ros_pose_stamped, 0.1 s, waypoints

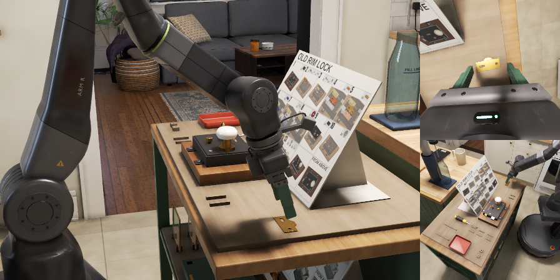R 486 -191 65, 24 -15 -96, -50 -87 0, 78. Base. Camera -243 -947 542, 56 77 -31, 80 -60 -2
pose: {position: {x: 0.4858, y: -0.1910, z: 0.0647}, orientation: {x: 0.956, y: -0.255, z: 0.138, w: 0.039}}
gripper: {position: 0.0779}
base: {forward: 0.0000, left: 0.0000, turn_left: 0.000}

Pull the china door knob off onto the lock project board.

pose: {position: {x: 0.4645, y: -0.2033, z: 0.1093}, orientation: {x: 0.893, y: -0.438, z: 0.093, w: 0.048}}
gripper: {position: 0.0739}
base: {forward: 0.0005, left: -0.0005, turn_left: 0.000}
